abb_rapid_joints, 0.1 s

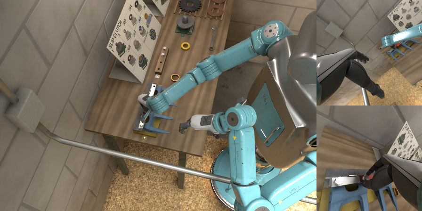R joints 50 11 -44 62 0 -97 93, 577 -243 940, 0 0 -100, 40 -91 0, 10, tips 15 29 125, 15 64 125, 6 45 63. L joints 82 24 -50 122 64 -108 55, 408 60 1263, 0 0 -100, -90 43 0, 96, tips 15 12 123, 21 -106 124, 4 -107 125. Torso joints 429. Base. Camera 584 468 2256, -5 -48 -88, -98 18 -5
T_ROB_R: MoveAbsJ [49.7,11.1,-43.8,61.5,-0.3,-96.8,93.1], vmax, fine, tool0;
T_ROB_R: g_MoveTo 10.5;
T_ROB_R: Set_thumb [14.8,29.0,124.5];
T_ROB_R: Set_index [15.1,64.1,125.1];
T_ROB_R: Set_middle [6.5,44.8,63.3];
T_ROB_L: MoveAbsJ [81.9,24.5,-50.2,121.9,63.9,-107.6,54.6], vmax, fine, tool0;
T_ROB_L: g_MoveTo 96.0;
T_ROB_L: Set_thumb [15.2,12.3,123.0];
T_ROB_L: Set_index [21.1,-105.9,124.2];
T_ROB_L: Set_middle [4.5,-106.7,124.9];
Set_torso [429.3];
Set_base [0.0,0.0,0.0];

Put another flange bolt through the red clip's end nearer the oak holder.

T_ROB_R: MoveAbsJ [49.9,11.3,-43.6,62.3,-0.2,-97.5,92.8], vmax, fine, tool0;
T_ROB_R: g_MoveTo 11.4;
T_ROB_R: Set_thumb [14.9,28.0,124.5];
T_ROB_R: Set_index [14.8,65.0,125.1];
T_ROB_R: Set_middle [6.5,43.8,68.7];
T_ROB_L: Set_thumb [15.2,12.0,123.1];
T_ROB_L: Set_index [21.0,-106.4,124.2];
T_ROB_L: Set_middle [4.3,-107.1,125.2];
Set_base [0.2,0.0,0.0];
